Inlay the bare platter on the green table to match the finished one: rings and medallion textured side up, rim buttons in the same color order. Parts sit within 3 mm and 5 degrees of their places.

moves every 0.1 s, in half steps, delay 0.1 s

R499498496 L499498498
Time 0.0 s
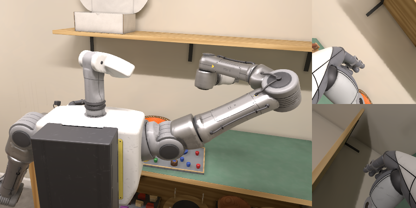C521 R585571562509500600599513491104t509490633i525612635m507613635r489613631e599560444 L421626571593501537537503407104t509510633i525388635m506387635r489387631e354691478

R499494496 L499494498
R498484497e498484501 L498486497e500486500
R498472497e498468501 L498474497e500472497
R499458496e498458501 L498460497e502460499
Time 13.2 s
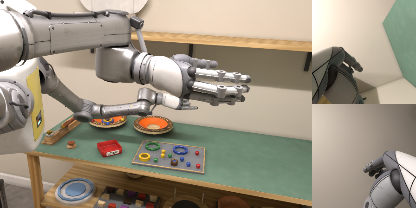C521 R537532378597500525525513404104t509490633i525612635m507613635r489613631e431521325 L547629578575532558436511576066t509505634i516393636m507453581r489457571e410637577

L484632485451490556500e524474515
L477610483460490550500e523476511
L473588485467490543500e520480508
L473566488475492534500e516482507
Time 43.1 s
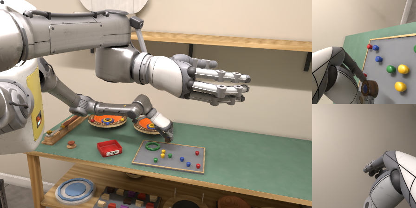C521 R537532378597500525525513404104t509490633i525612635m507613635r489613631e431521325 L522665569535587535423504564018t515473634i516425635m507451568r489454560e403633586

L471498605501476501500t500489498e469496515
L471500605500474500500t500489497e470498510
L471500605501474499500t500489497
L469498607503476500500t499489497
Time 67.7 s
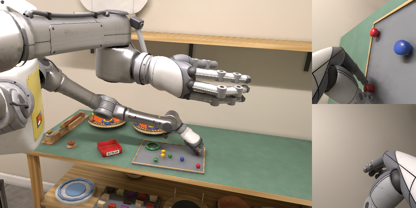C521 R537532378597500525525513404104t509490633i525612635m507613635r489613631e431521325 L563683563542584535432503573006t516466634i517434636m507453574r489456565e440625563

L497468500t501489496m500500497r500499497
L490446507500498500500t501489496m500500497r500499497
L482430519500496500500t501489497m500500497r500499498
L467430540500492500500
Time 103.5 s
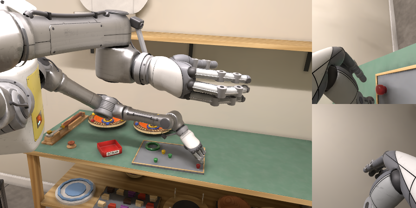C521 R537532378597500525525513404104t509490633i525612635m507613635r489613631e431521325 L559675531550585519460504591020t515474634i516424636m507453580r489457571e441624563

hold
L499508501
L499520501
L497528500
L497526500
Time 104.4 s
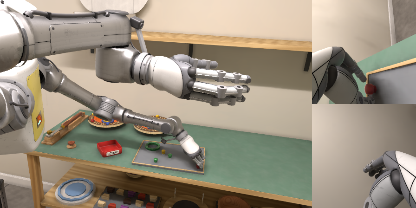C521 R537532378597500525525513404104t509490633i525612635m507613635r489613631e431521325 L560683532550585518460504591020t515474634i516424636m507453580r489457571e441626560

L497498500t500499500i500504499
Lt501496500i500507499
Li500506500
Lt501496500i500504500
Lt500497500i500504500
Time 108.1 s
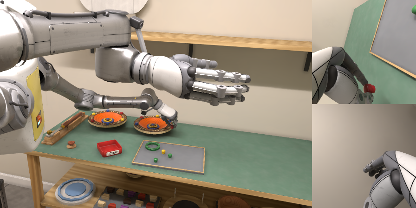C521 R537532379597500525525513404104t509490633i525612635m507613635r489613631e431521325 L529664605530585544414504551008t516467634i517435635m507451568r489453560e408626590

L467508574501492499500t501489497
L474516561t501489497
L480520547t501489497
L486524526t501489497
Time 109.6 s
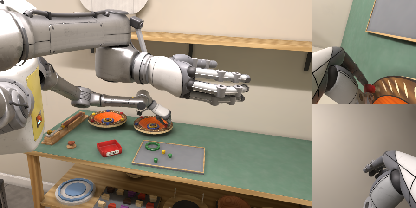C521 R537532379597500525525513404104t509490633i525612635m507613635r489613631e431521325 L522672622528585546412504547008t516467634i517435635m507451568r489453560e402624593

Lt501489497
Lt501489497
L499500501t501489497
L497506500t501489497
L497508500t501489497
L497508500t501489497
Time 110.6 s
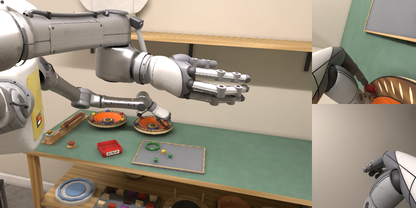C521 R537532379597500525525513404104t509490633i525612635m507613635r489613631e431521325 L522674622528585546412504547008t516467634i517435635m507451568r489453560e402625593

L497504500t501489497
Lt501489497
Lt501489497
Lt501489497
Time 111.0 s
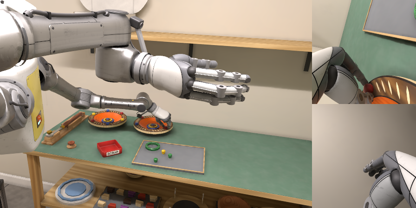C521 R537532379597500525525513404104t509490633i525612635m507613635r489613631e431521325 L522676622528585546412504547008t516467634i517435635m507451568r489453560e403625592

Lt501489497
Lt500494499i501506499
Lt500501500i500501500
Li500499500
hold
Lt500500499i500499500
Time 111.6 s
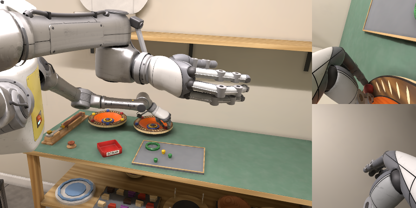C521 R537532379597500525525513404104t509490633i525612635m507613635r489613631e431521325 L522675622528585546412504547010t515469634i517434636m507451568r489453560e403625592

Lt500501500i500499500
Lt499504500i499496499
hold
Lt500502500i500496500m500502503r500502504
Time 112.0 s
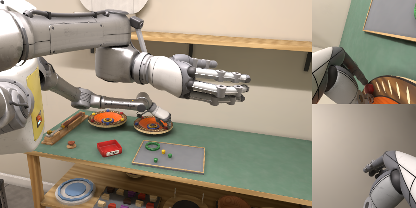C521 R537532379597500525525513404104t509490633i525612635m507613635r489613631e431521325 L522675622528585546412504547012t515470634i517432636m507451568r489453560e403625592

Lm500501504r500503507
Lt500499500m500501508r500503507
Lm500499505r500501506
Lm500500503r500500504
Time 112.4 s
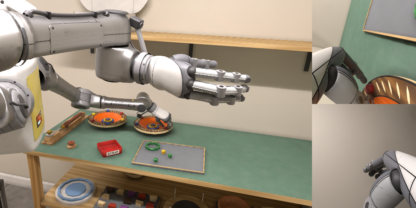C521 R537532379597500525525513404104t509490633i525612635m507613635r489613631e431521325 L522675622528585546412504547015t515472634i517428636m507453573r489456566e403625592

Lm500500502r500500503
Lm500500502
L499488499t500502500i500498500m500500502
L499470499m500500502
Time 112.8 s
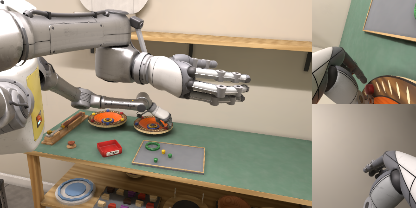C521 R537532379597500525525513404104t509490633i525612635m507613635r489613631e431521325 L522675622528585546412504547015t515471634i517427636m507453577r489457571e403625592

L496460485499506501500t500503500i500497500m500500502
L494462458499514501500m500500502
L492474431499524501500t500501500
L489484414499530501500e487496507
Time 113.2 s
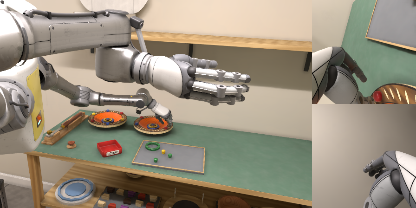C521 R537532379597500525525513404104t509490633i525612635m507613635r489613631e431521325 L522668616530585543415503553019t514474634i517424636m507453579r489457571e401623595

L489492408497536503500e489494506
L489496411497538503500
L490498415497538503500
L490498415496538501500
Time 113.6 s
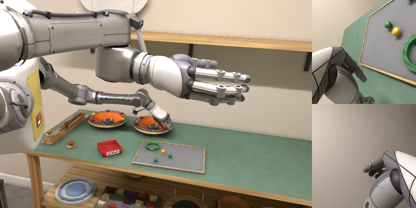C521 R537532378597500525525513404104t509490633i525612635m507613635r489613631e431521325 L520667598539586534431502572020t514474634i517424636m507453580r489457571e398621597

L489500414496538501500
L489500411497536503500
L489504411497534503500
L490508415497528503500
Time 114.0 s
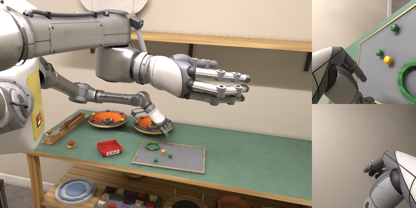C521 R537532379597500525525513404104t509490633i525612635m507613635r489613631e431521325 L519667579545586522452503587020t514474634i517424636m507453580r489457571e399619598

L493514427496518501500
L495520439497510500500
L494526458
L495528479
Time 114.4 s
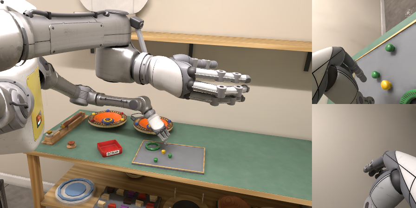C521 R537532378597500525525513404104t509490633i525612635m507613635r489613631e431521325 L517671564547587516462504593020t514474634i517424636m507453580r489457571e401622595

L497524492
hold
hold
hold
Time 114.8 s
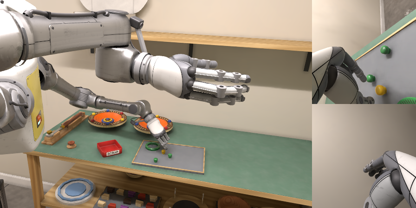C521 R537532378597500525525513404104t509490633i525612635m507613635r489613631e431521325 L517675563547587515462504593020t514474634i517424636m507453580r489457571e401624593

hold
L497510500
L497522500
L497528500
L499526501500500500500
L497522500
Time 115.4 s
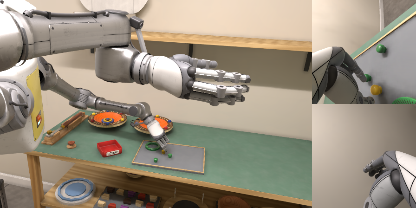C521 R537532378597500525525513404104t509490633i525612635m507613635r489613631e431521325 L517679563546587515462504593020t514474634i517424636m507453580r489457571e401626592

L497516500
L497508500
hold
hold
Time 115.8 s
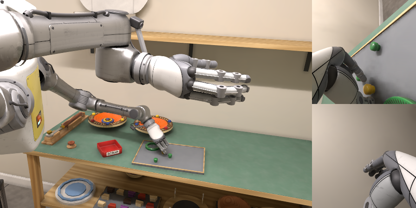C521 R537532378597500525525513404104t509490633i525612635m507613635r489613631e431521325 L517683563546587515462504593020t514474634i517424636m507453580r489457571e401627591

Lt500496500i499504500
Lt501495500i500505500
Lt501495500i500506500
Lt501496500i500506500
Lt500497500i500506500
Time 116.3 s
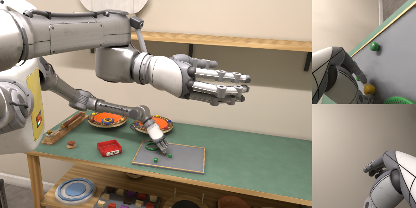C521 R537532378597500525525513404104t509490633i525612635m507613635r489613631e431521325 L517683563546587515462504593013t515470634i517429636m507453580r489457571e401627591

Lt500497500i500506500
Lt501496500i501506500
Lt500497499i501505498
Lt500492498i501508497m500500498r500500498
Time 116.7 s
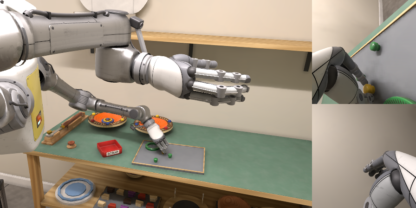C521 R537532378597500525525513404104t509490633i525612635m507613635r489613631e431521325 L517683563546587515462504593008t516468634i517434636m507453580r489457571e401627591

Lt501488497i502511496m500500496r500500497
Lt501488497r500500497
Lt501487497i502511497m500500497r500500497
Lt501488497m500500497r500500497
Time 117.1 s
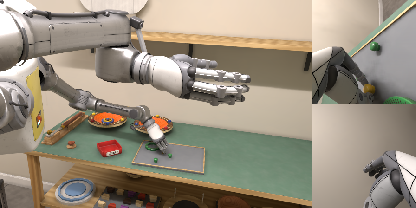C521 R537532378597500525525513404104t509490633i525612635m507613635r489613631e431521325 L517683563546587515462504593007t516467634i517435635m507453576r489456568e401627591

Lt501488496m500500497r500500497
Lt501489497i501512496m500500497r500499497
L497488500t501489497m500500497r500499497
L497470500
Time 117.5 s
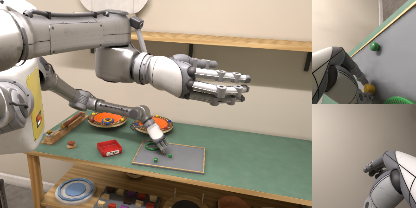C521 R537532378597500525525513404104t509490633i525612635m507613635r489613631e431521325 L517683563546587515462504593007t516466634i517435636m507452573r489456564e401627591

L497448506500494500500t501489497m500500497r500499498
L493432516500486500500
L485432536500478500500
L471444561500470500500t501488497m500499498r500499499
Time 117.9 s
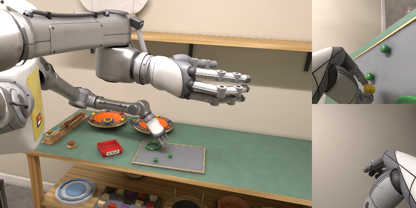C521 R537532378597500525525513404104t509490633i525612635m507613635r489613631e431521325 L517673564546587518458504591007t516467634i517435636m507452569r489455562e399624594

L466460578500466500500
L465476585500464500500e453506508
L465488585500462500500
L466496584500462500500
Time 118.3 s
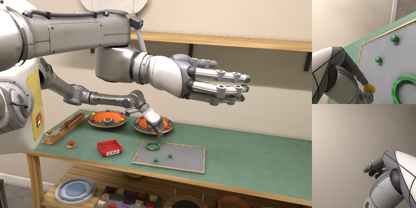C521 R537532378597500525525513404104t509490633i525612635m507613635r489613631e431521325 L510664579540587528438504579007t516467634i517435636m507451568r489454561e390623598

L465498585501464499500
L463502587501464499500
L465504585503470500500
L467508577501476501500
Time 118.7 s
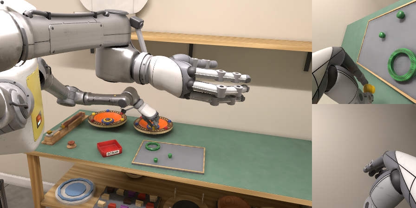C521 R537532378597500525525513404104t509490633i525612635m507613635r489613631e431521325 L503664598532587537420504559007t516467634i517435636m507451568r489454561e381625598

L473514566500484500500
L478520551
L484524534
L490526516503500500500
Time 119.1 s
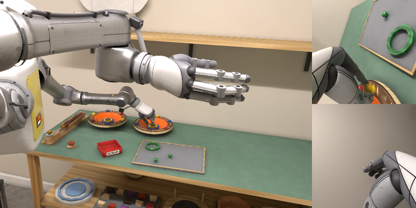C521 R537532379597500525525513404104t509490633i525612635m507613635r489613631e431521325 L497667612527588540413504549007t516467634i517435636m507451568r489454561e376624599

L497520503
L499510499
hold
hold
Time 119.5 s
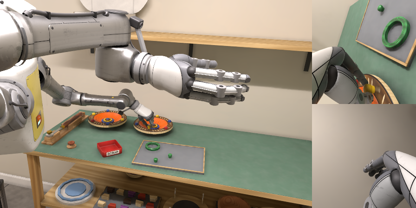C521 R537532379597500525525513404104t509490633i525612635m507613635r489613631e431521325 L496671615527587541413504549007t516467634i517435636m507451568r489454561e375624598

hold
L496504499
L496510499
L497510497
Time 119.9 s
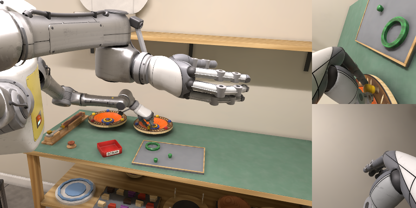C521 R537532379597500525525513404104t509490633i525612635m507613635r489613631e431521325 L496672614527587541413503549007t516467634i517435636m507451568r489454561e375625598

L499506499
L499506499
L497506500
L497504500
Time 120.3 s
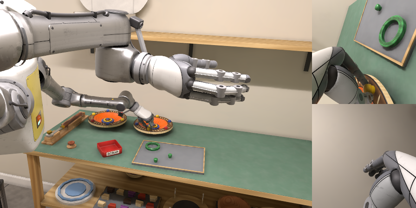C521 R537532379597500525525513404104t509490633i525612635m507613635r489613631e431521325 L496674614527587541413504550007t516467634i517435636m507451568r489454561e375626597

L497504500
hold
hold
hold
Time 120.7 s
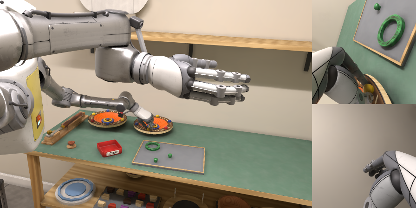C521 R537532379597500525525513404104t509490633i525612635m507613635r489613631e431521325 L496675614527587541413503550007t516467634i517435636m507451568r489454561e375626597

Lt501494498i501506498
Lt500500499i500501500
Lt500501500i500499500
hold
Lt500501500i500499499
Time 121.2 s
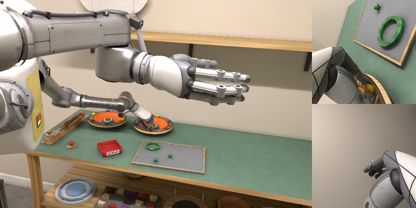C521 R537532379597500525525513404104t509490633i525612635m507613635r489613631e431521325 L496675614527587541413503550009t515468634i517434636m507451568r489454561e375626597

Li500499500
Lt499505500i499495500m500500501r500500501
Lt499504500i499494500m500500502r500502505
Lt500502500i500496500m500502508r500503507
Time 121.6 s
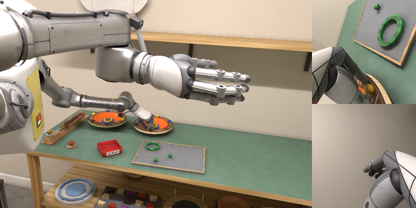C521 R537532379597500525525513404104t509490633i525612635m507613635r489613631e431521325 L496675614527587541413503549013t515470634i516431636m507451568r489454561e375626597

Lt500499500m499501505r500502507
Lm499501507r500501505
Lm500500506r500500503
Lr500500502
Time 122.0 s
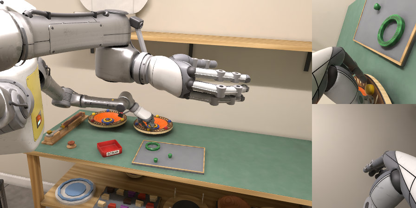C521 R537532379597500525525513404104t509490633i525612635m507613635r489613631e431521325 L496675614527587541413503549015t515472634i517427636m507453575r489457569e375626597

hold
hold
L499478499t500502500i500498500m499500501
L497456500500498500500
